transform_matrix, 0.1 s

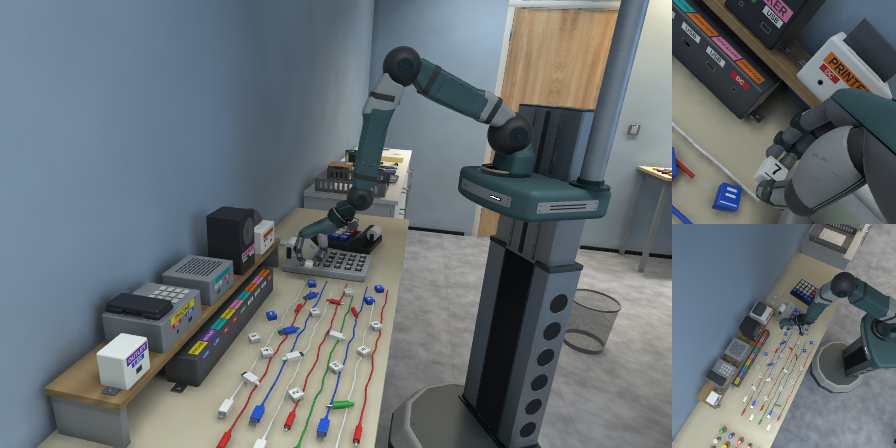R 571 -129 874, 13 2 -99, 93 -35 12, 19, tips 15 27 124, 24 61 125, 7 60 125. Base. Camera 846 963 1373, -29 -90 -32, -96 29 5
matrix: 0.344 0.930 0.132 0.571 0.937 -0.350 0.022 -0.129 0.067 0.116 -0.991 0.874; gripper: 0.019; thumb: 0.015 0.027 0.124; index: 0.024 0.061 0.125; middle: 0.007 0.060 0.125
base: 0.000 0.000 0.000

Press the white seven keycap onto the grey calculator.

matrix: 0.429 0.885 0.181 0.524 0.901 -0.433 -0.018 -0.168 0.063 0.170 -0.983 0.874; gripper: 0.004; thumb: 0.016 0.037 0.122; index: 0.023 0.057 0.124; middle: 0.006 0.056 0.124
